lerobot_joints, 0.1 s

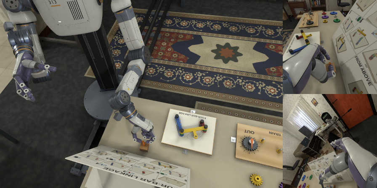R joints 31 1 -20 133 4 -83 96, 553 -35 431, 55 81 -21, 82 -57 -7, 96, tips 15 -12 123, 21 106 124, 4 106 125, -13 107 122, -28 104 102. L joints 24 13 -21 85 -22 -79 109, 663 266 63, 55 -12 -83, -22 -98 0, 8, tips 17 -30 107, 18 -64 108, 6 -43 74, -9 -40 66, -21 -39 59. Torso joints 677. Base. Camera 1022 315 949, -58 -3 -82, 9 99 -10
{"right_j1.pos": 30.6, "right_j2.pos": 1.0, "right_j3.pos": -19.9, "right_j4.pos": 132.6, "right_j5.pos": 3.6, "right_j6.pos": -83.1, "right_j7.pos": 95.6, "right_grip.pos": 100, "right_thumb_x.pos": 14.9, "right_thumb_y.pos": -12.0, "right_thumb_z.pos": 123.1, "right_index_x.pos": 21.1, "right_index_y.pos": 105.6, "right_index_z.pos": 124.2, "right_middle_x.pos": 3.9, "right_middle_y.pos": 106.3, "right_middle_z.pos": 125.3, "right_ring_x.pos": -12.5, "right_ring_y.pos": 106.7, "right_ring_z.pos": 121.6, "right_little_x.pos": -28.2, "right_little_y.pos": 104.4, "right_little_z.pos": 102.2, "left_j1.pos": 24.1, "left_j2.pos": 12.8, "left_j3.pos": -21.4, "left_j4.pos": 85.4, "left_j5.pos": -21.8, "left_j6.pos": -78.6, "left_j7.pos": 108.6, "left_grip.pos": 9, "left_thumb_x.pos": 17.3, "left_thumb_y.pos": -30.2, "left_thumb_z.pos": 106.7, "left_index_x.pos": 17.8, "left_index_y.pos": -63.8, "left_index_z.pos": 108.2, "left_middle_x.pos": 6.3, "left_middle_y.pos": -43.4, "left_middle_z.pos": 74.4, "left_ring_x.pos": -9.5, "left_ring_y.pos": -39.8, "left_ring_z.pos": 65.8, "left_little_x.pos": -21.1, "left_little_y.pos": -39.0, "left_little_z.pos": 59.4, "t1.pos": 676.5, "forward.pos": 0.0, "left.pos": 0.0, "turn_left.pos": 0.0}

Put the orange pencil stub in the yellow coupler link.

{"right_j1.pos": 30.6, "right_j2.pos": 1.0, "right_j3.pos": -20.0, "right_j4.pos": 132.6, "right_j5.pos": 3.6, "right_j6.pos": -83.1, "right_j7.pos": 95.6, "right_grip.pos": 100, "right_thumb_x.pos": 14.9, "right_thumb_y.pos": -12.0, "right_thumb_z.pos": 123.1, "right_index_x.pos": 21.1, "right_index_y.pos": 105.6, "right_index_z.pos": 124.3, "right_middle_x.pos": 3.9, "right_middle_y.pos": 106.3, "right_middle_z.pos": 125.3, "right_ring_x.pos": -12.6, "right_ring_y.pos": 106.7, "right_ring_z.pos": 121.6, "right_little_x.pos": -28.2, "right_little_y.pos": 104.3, "right_little_z.pos": 102.2, "left_j1.pos": 23.5, "left_j2.pos": 12.4, "left_j3.pos": -21.6, "left_j4.pos": 83.0, "left_j5.pos": -22.6, "left_j6.pos": -76.1, "left_j7.pos": 110.0, "left_grip.pos": 9, "left_thumb_x.pos": 17.6, "left_thumb_y.pos": -30.5, "left_thumb_z.pos": 106.0, "left_index_x.pos": 17.8, "left_index_y.pos": -63.8, "left_index_z.pos": 108.2, "left_middle_x.pos": 6.2, "left_middle_y.pos": -43.4, "left_middle_z.pos": 73.8, "left_ring_x.pos": -9.5, "left_ring_y.pos": -39.8, "left_ring_z.pos": 65.6, "left_little_x.pos": -21.4, "left_little_y.pos": -39.1, "left_little_z.pos": 58.9, "t1.pos": 676.6, "forward.pos": 0.0, "left.pos": 0.0, "turn_left.pos": 0.0}
